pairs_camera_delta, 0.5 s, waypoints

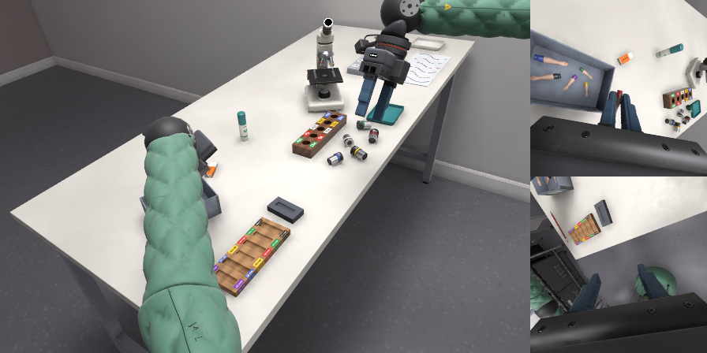R 222 -135 805, -25 94 23, 69 1 72, 63. L -149 -19 885, 10 22 97, 71 -69 8, 9. Camera 641, -8 -79 -61

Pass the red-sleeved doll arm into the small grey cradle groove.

R: position x=-71 y=+30 z=+28 rotation rx=-11.9 ry=-4.5 rz=+9.4 grip=-15 | L: position x=+39 y=-8 z=-28 rotation rx=+9.4 ry=+6.6 rz=-16.8 grip=-2
